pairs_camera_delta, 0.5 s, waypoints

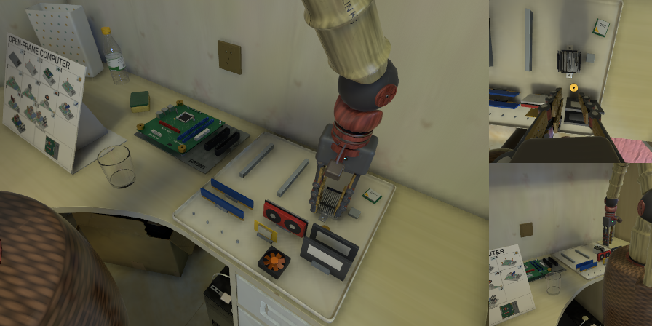R 176 85 630, -2 73 68, 89 32 -32, 35. Base. Camera 1379, 0 -73 -68

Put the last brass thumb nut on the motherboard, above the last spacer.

position x=+8 y=+26 z=+17 rotation rx=-0.3 ry=+0.6 rz=-0.4 | base forward=+0 left=-1 turn_left=+0.0
